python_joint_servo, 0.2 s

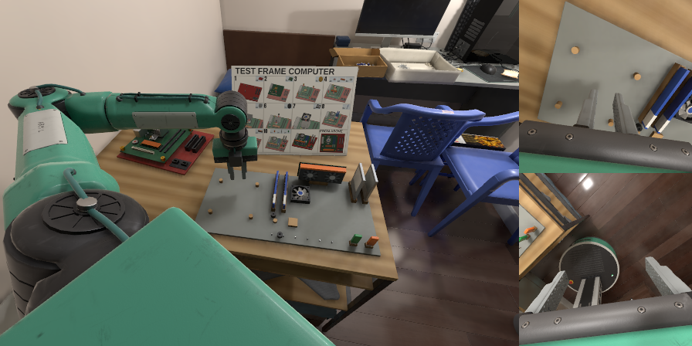R joints 113 56 -91 124 -69 98 -111, 442 -235 284, 0 0 -100, 0 -100 0, 110. L joints 62 81 -68 129 83 -88 92, 413 383 90, 0 0 -100, 70 -71 0, 23. Torso joints 603. Base. Head 40 47. Camera 115 52 574, 52 44 -73, 64 -77 0
right.servo_j([1.975, 0.980, -1.592, 2.163, -1.208, 1.703, -1.936])
right.gripper.move(0.110)
left.servo_j([1.085, 1.412, -1.185, 2.259, 1.445, -1.544, 1.610])
left.gripper.move(0.023)
torso.move(0.603)
base.move(0.000, 0.000, 0.000)
head.move(0.697, 0.822)

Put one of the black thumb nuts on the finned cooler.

right.servo_j([1.975, 0.980, -1.592, 2.163, -1.207, 1.703, -1.937])
left.servo_j([1.098, 1.248, -1.205, 2.312, 1.398, -1.607, 1.871])
